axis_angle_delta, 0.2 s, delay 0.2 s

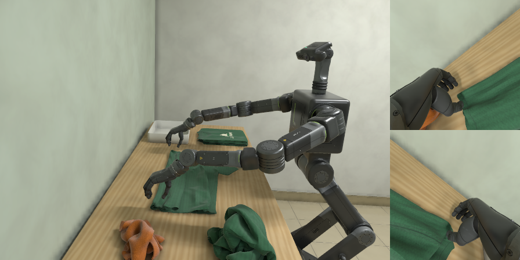R 705 -303 67, 14 0 -99, 99 0 14, 38, tips 15 20 125, 21 74 125, 4 74 126, -13 75 122, -28 77 110. L 703 308 66, 14 0 -99, -99 0 -14, 40, tips 15 -20 124, 21 -74 125, 4 -75 125, -13 -75 122, -28 -77 110. Base. Camera 524 1378 678, 3 -96 -29, -100 -5 5

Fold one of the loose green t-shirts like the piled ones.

right position: 0.0 0.0 0.3; rotation: 0.07 1.00 0.04 0.1; gripper: 5.0; thumb: 0.0 -0.6 0.0; index: 0.0 0.6 0.0; middle: 0.0 0.6 0.0; ring: 0.0 0.6 0.0; little: 0.0 0.5 0.0
left position: 0.0 0.0 0.3; rotation: -0.16 0.93 0.32 0.1; gripper: 5.0; thumb: 0.0 0.5 0.0; index: 0.0 -0.4 0.0; middle: 0.0 -0.4 0.0; ring: 0.0 -0.5 0.0; little: 0.0 -0.5 0.0
base: 0.0 0.0 0.0
